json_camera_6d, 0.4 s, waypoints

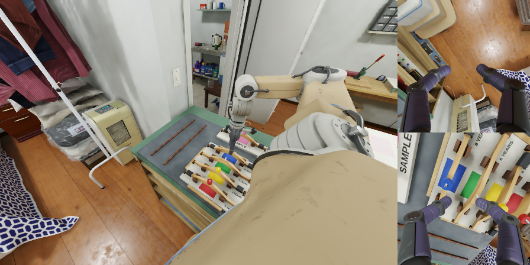R 156 75 651, 0 73 68, -21 67 -71, 39, tips 0 -28 146, 0 27 147. L -435 329 265, 0 74 68, -91 29 -31, 41, tips 0 29 146, 0 -29 146. Base. Head -48 43. Camera 649, 0 -73 -68
{"right": {"position": [0.156, 0.075, 0.651], "rotation": [0.977, 0.148, -0.155, -0.214, 0.668, -0.713], "gripper": 0.039, "thumb": [0.000, -0.028, 0.146], "index": [0.000, 0.027, 0.147]}, "left": {"position": [-0.435, 0.329, 0.265], "rotation": [0.423, 0.614, -0.666, -0.906, 0.287, -0.310], "gripper": 0.041, "thumb": [0.000, 0.029, 0.146], "index": [0.000, -0.029, 0.146]}, "base": [0.000, 0.000, 0.000], "head": [-0.842, 0.749]}

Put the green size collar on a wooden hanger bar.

{"right": {"position": [0.300, 0.067, 0.666], "rotation": [0.999, -0.029, 0.036, 0.046, 0.682, -0.730], "gripper": 0.039, "thumb": [0.000, -0.028, 0.146], "index": [0.000, 0.027, 0.147]}, "left": {"position": [-0.434, 0.328, 0.265], "rotation": [0.422, 0.615, -0.666, -0.906, 0.286, -0.311], "gripper": 0.041, "thumb": [0.000, 0.029, 0.146], "index": [0.000, -0.029, 0.146]}, "base": [0.000, 0.000, 0.000], "head": [-0.841, 0.749]}
